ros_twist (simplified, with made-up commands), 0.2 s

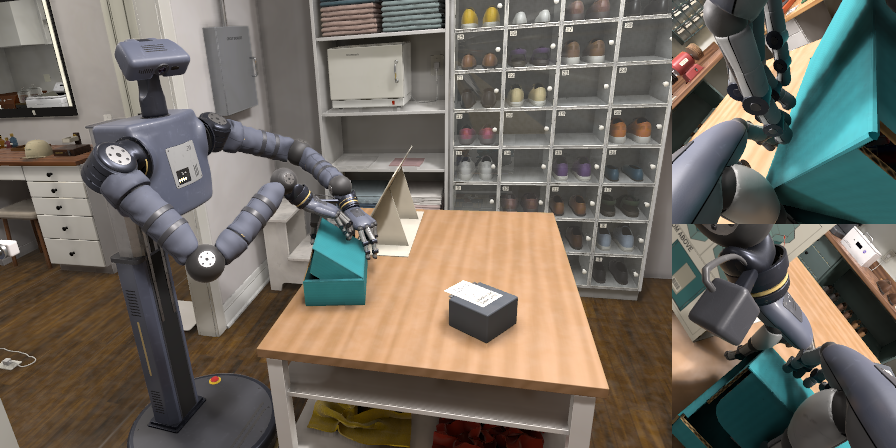R 504 101 964, 6 2 -100, 86 50 6, 89, tips 18 -3 126, 21 99 126, 4 102 125, -13 96 122, -27 94 108. L 579 157 897, 13 -15 -98, -76 62 -20, 96, tips 15 18 120, 24 -97 126, 6 -106 125, -10 -40 66, -22 -39 60. Base. Camera 1027 -1155 1523, -35 87 -36, 94 34 -7

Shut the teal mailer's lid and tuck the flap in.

right_twist: {linear: {x: -0.007, y: -0.004, z: 0.000}, angular: {x: 0.08, y: -0.24, z: 0.00}}
right_gripper: {position: 0.071}
right_thumb: {thumb_x: 0.000, thumb_y: 0.006, thumb_z: 0.001}
right_index: {index_x: -0.002, index_y: 0.007, index_z: 0.000}
right_middle: {middle_x: 0.001, middle_y: -0.005, middle_z: 0.001}
right_ring: {ring_x: 0.000, ring_y: 0.000, ring_z: 0.000}
right_little: {little_x: 0.000, little_y: 0.000, little_z: 0.000}
left_twist: {linear: {x: 0.000, y: 0.000, z: 0.000}, angular: {x: 0.00, y: 0.00, z: 0.00}}
left_gripper: {position: 0.090}
left_thumb: {thumb_x: 0.000, thumb_y: 0.000, thumb_z: 0.000}
left_index: {index_x: 0.000, index_y: 0.000, index_z: 0.000}
left_middle: {middle_x: 0.000, middle_y: 0.000, middle_z: 0.000}
left_ring: {ring_x: 0.000, ring_y: 0.000, ring_z: 0.000}
left_little: {little_x: 0.000, little_y: 0.000, little_z: 0.000}
cmd_vel: {linear: {x: 0.000, y: 0.000}, angular: {z: 0.00}}
